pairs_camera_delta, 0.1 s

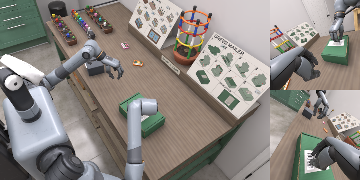R 26 123 1113, -2 65 76, -15 -76 64, 9, tips 17 34 123, 25 60 124, 6 59 125, -13 40 67. L -114 -79 1216, 15 79 60, -98 6 16, 18, tips 17 -29 124, 25 -64 124, 6 -64 125, -13 -40 66. Base. Camera 1819, 2 -66 -75

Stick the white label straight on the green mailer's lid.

R: position x=-4 y=+10 z=+5 rotation rx=-0.1 ry=-0.1 rz=+0.1 grip=+1 thumb thumb_x=-1 thumb_y=-1 thumb_z=+0 index index_x=+0 index_y=+0 index_z=+0 middle middle_x=+0 middle_y=+0 middle_z=+0 ring ring_x=+0 ring_y=+0 ring_z=+0 | L: position x=+0 y=+1 z=+0 rotation rx=+0.1 ry=-0.3 rz=+0.0 grip=+1 thumb thumb_x=+0 thumb_y=+0 thumb_z=+0 index index_x=+0 index_y=+0 index_z=+0 middle middle_x=+0 middle_y=+0 middle_z=+0 ring ring_x=+0 ring_y=+0 ring_z=+0 | base forward=+0 left=+0 turn_left=+0.0
